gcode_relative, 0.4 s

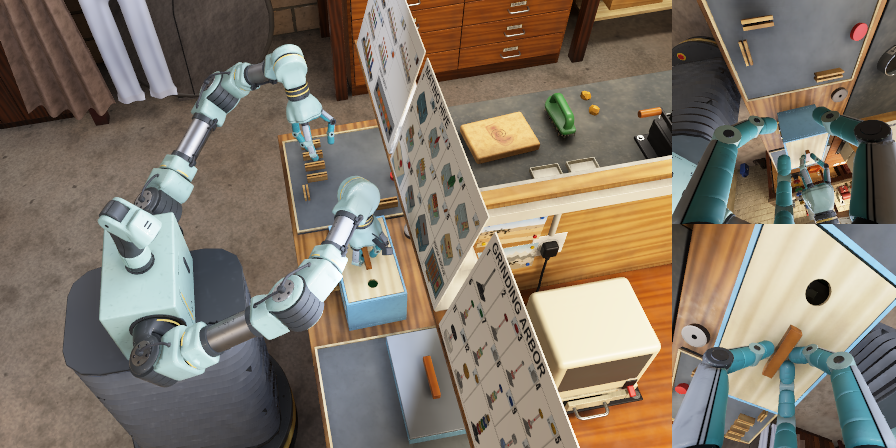R 547 -11 145, 2 1 -100, -100 -2 -2, 16, tips 0 -21 145, 9 10 143, -9 10 143. L 478 297 230, 15 -34 -93, 93 38 1, 57, tips 0 45 146, 15 -9 146, -40 -23 147. Base. Camera 414 -936 1527, 5 60 -80, 98 -16 -7

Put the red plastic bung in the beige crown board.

T1 G91 G1 X-0.5 Y-2.2 Z18.5 A0.0 B0.0 C0.0 S23.9
T1 M100 (thumb) 0.0 -0.6 1.1
T1 M100 (index) 6.7 1.2 2.4
T1 M100 (middle) -6.9 1.4 2.4
T2 G91 G1 X20.5 Y6.2 Z-11.8 A0.4 B-0.6 C-0.3 S56.7
